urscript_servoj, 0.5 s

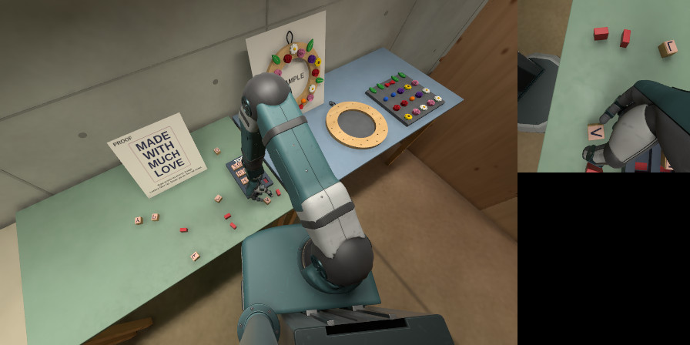R joints -23 59 113 18 -62, 367 107 63, -18 -65 -74, -3 75 -66, 25, tips 15 19 125, 15 74 125, 7 44 74. Torso joints 831. Base. Camera 5 168 945, 48 -4 -87, -8 -100 0
servoj([-0.4056, 1.0363, 1.9756, 0.3068, -1.0763])
rq_move(190)
set_thumb([0.015, 0.019, 0.125])
set_index([0.015, 0.074, 0.125])
set_middle([0.007, 0.044, 0.074])
set_torso([0.831])
set_base([0.000, 0.000, 0.0000])

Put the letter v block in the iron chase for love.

servoj([-0.3775, 0.9688, 2.2238, -0.2017, -0.8662])
set_base([0.000, 0.000, 0.0003])
